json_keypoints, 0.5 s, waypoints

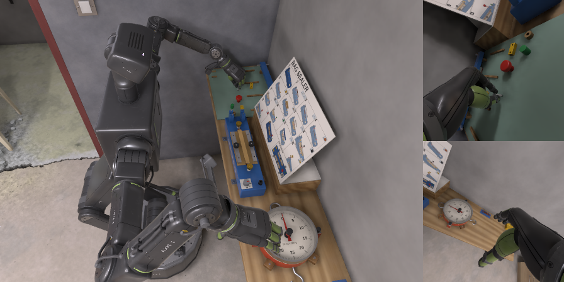R 342 -477 429, 0 0 -100, 100 0 0, 96, tips 15 -12 123, 21 106 124, 4 106 125, -13 107 122, -28 104 102. L 458 460 31, 25 17 -95, -75 65 -9, 0, tips 14 -38 125, 16 -56 127, 7 -44 66, -10 -42 58, -22 -40 53. Base. Camera 233 -730 1095, 5 62 -79, 100 -5 3
{"right": {"points": [341.9, -477.0, 548.6, 283.9, -477.3, 428.6, 399.9, -477.1, 428.6], "thumb": [15.0, -12.0, 123.1], "index": [21.1, 105.6, 124.2], "middle": [4.0, 106.3, 125.3], "ring": [-12.5, 106.7, 121.6], "little": [-28.1, 104.4, 102.2]}, "left": {"points": [427.3, 439.8, 145.4, 450.3, 466.3, 30.2, 465.4, 453.3, 31.9], "thumb": [14.2, -37.9, 125.1], "index": [15.9, -55.9, 126.6], "middle": [6.6, -44.0, 65.6], "ring": [-10.4, -41.7, 58.5], "little": [-21.8, -40.3, 53.5]}, "base": [0.0, 0.0, 0.000]}

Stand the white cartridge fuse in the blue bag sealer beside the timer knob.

{"right": {"points": [341.9, -477.0, 548.6, 283.9, -477.2, 428.6, 399.9, -477.0, 428.6]}, "left": {"points": [427.5, 440.1, 145.1, 448.3, 468.1, 29.6, 467.4, 451.7, 31.8], "thumb": [15.3, -32.0, 124.1], "index": [15.9, -61.7, 125.2], "middle": [6.6, -41.8, 70.7], "ring": [-10.4, -41.7, 62.1], "little": [-21.8, -40.3, 55.5]}}
